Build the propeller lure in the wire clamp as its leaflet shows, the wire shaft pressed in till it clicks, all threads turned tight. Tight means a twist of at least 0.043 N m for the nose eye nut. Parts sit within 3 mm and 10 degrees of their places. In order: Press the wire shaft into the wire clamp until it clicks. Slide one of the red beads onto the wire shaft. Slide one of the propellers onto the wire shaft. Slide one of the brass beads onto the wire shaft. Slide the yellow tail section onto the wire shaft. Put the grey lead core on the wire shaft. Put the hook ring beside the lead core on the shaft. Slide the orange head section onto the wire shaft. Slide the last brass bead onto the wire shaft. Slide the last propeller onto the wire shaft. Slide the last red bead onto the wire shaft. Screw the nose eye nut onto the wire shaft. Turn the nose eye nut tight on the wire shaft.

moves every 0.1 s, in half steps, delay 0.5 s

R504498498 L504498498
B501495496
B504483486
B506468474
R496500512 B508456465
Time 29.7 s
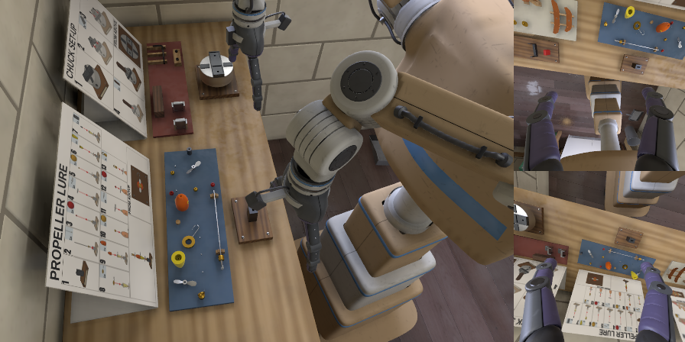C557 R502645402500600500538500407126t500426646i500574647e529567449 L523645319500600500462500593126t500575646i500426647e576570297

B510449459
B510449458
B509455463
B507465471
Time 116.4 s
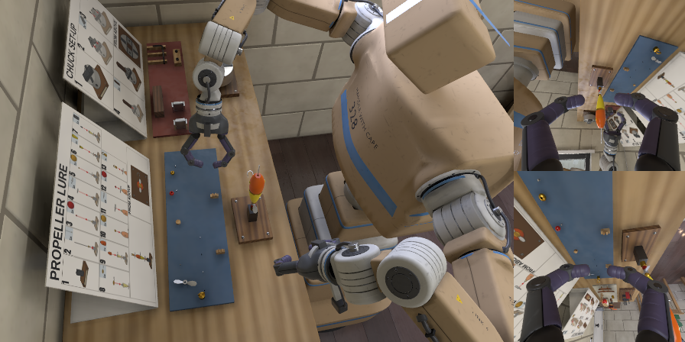C557 R481704383500588453600499498022t500479630i500518630e506632465 L532681320478587545410500457040t500529630i500472631e590631256

R458534522500508503500
R480516511
hold
hold
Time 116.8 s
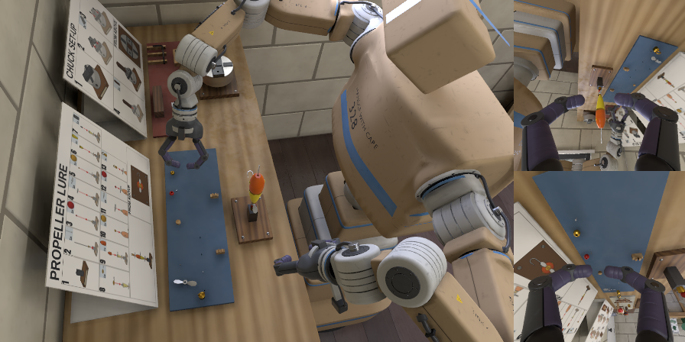C557 R464719391496588454599499489016t500482629i500515629e505641464 L532681320478587545410500457040t500529630i500472631e590631256

R502496501
hold
hold
R504510501
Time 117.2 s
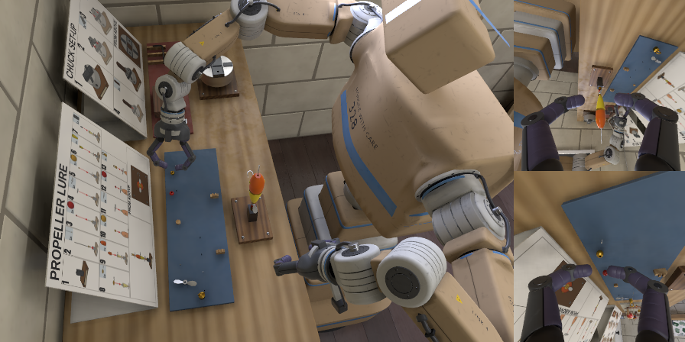C557 R456726395494588454599500486020t500482630i500518630e504647460 L532681320478587545410500457040t500529630i500472631e590631256

R504520501
R504524501
R504520501498502499500
R504518501
R502514501
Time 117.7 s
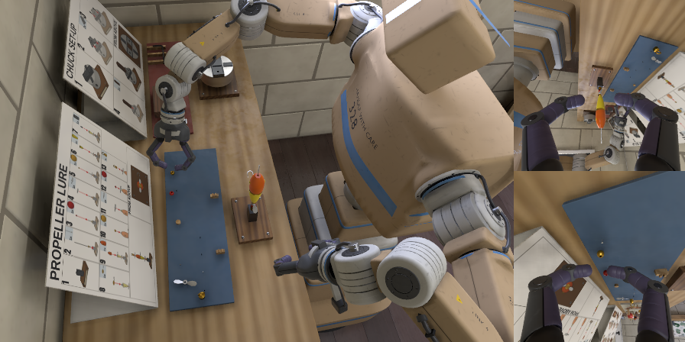C557 R456726395493588454599500486020t500482630i500518630e504647460 L532681320478587545410500457040t500529630i500472631e590631256

hold
hold
Rt500504501i500496501
hold
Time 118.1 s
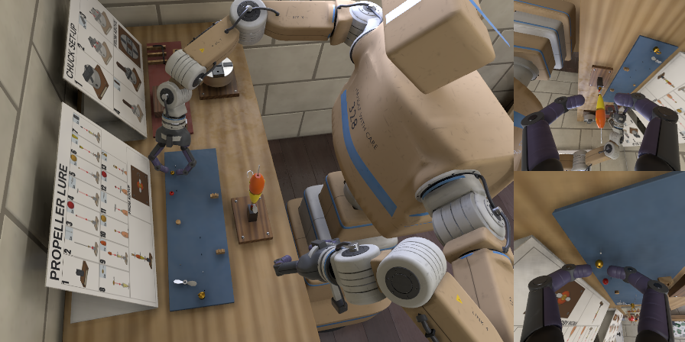C557 R456731394493588454599499485020t500482630i500518630e504650459 L532681320478587545410500457040t500529630i500472631e590631256

Rt500504500i500495500
R503500502t500503500i500495500
Rt500503500i500495500
Ri500495500
Rt500499500i500498499
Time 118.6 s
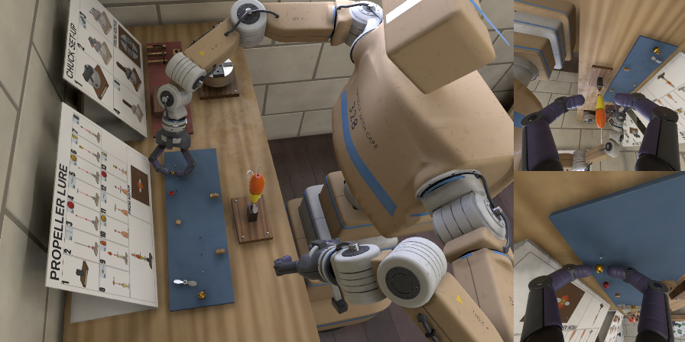C557 R456733394493588453599499485018t500483630i500518630e504652459 L532681320478587545410500457040t500529630i500472631e590631256

Rt500501498i500496497
R502498504
R502488504t500503499i500495498
R503472502t500502500i500497500
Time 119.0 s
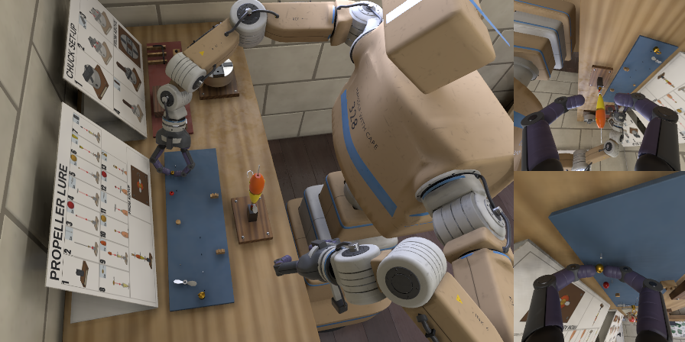C557 R456733394493588453599499485008t500487630i500512630e504652459 L532681320478587545410500457040t500529630i500472631e590631256

R511452498i500498500
R523436492500502500500
R537422482500506500500
R550414474500508500500
R558408470500508500500e508444513
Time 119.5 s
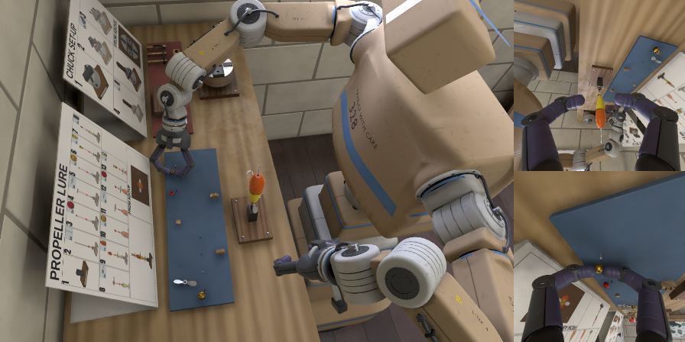C557 R456732394493588454599499485007t500487629i500511630e504651459 L532681320478587545410500457040t500529630i500472631e590631256

R559408468500508497500i500496498e510444500
R562408468500510497500t500503499e512446494
R559410468501510498500i500495498
R559410468501508498500i500495497
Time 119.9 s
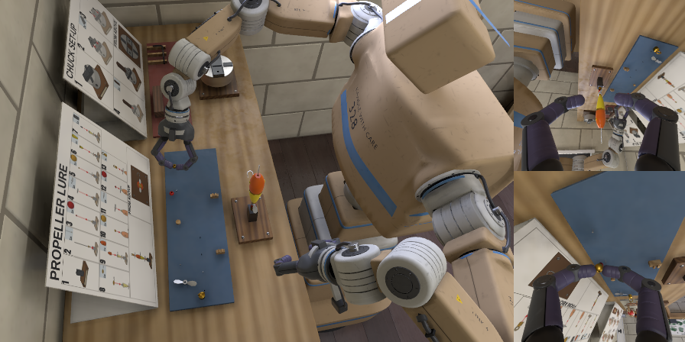C557 R460720392492588454598500482007t500487630i500511631e504644463 L532681320478587545410500457040t500529630i500472631e590631256

R559410468498508499500
R559410468498510499500
R561410470501510498500
R566420466501508498500
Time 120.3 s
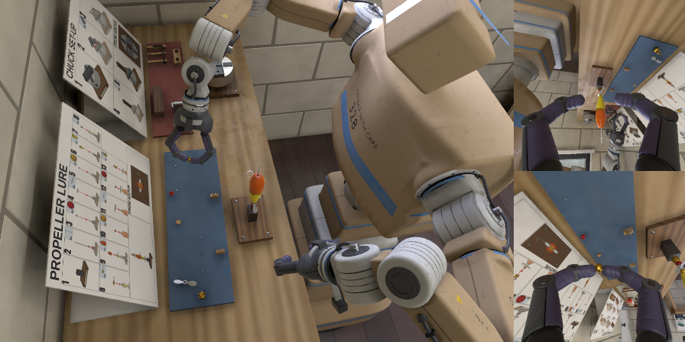C557 R470703386489588454597500476007t500487630i500511631e507632465 L532681320478587545410500457040t500529630i500472631e590631256

R572432460500508500500
R584454454500508500500e532458452
R589474450500508500500i500496498e537456451
R575490460t500503498i500495498e530470458
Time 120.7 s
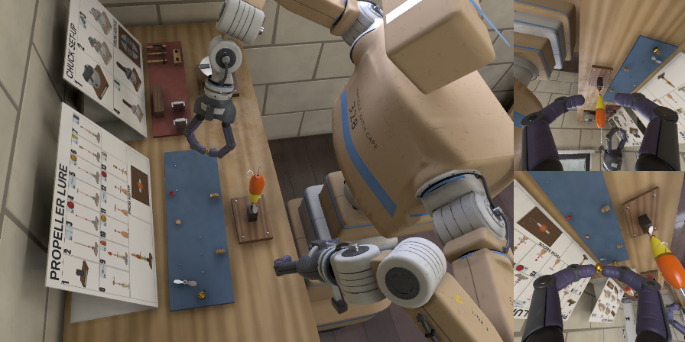C557 R484681378485588455595500468006t500488630i500510630e510621462 L532681320478587545410500457040t500529630i500472631e590631256

R553496474e516488470
R528498488i500496499e504498483
Rt500502499i500497499e500500493
hold
